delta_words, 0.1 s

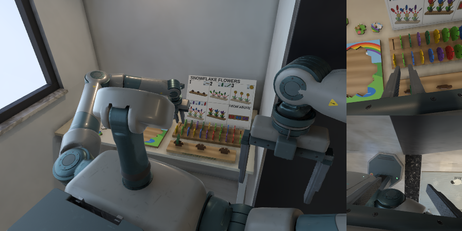R 206 424 347, 0 100 0, 90 0 -44, 128. L 2 710 1051, 11 94 33, 95 0 -31, 22. Base. Camera 845, -3 54 84, 100 5 0

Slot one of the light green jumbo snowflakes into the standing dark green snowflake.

R right 0 L right 9 down 34 away 34 tipaway 0 B500500500
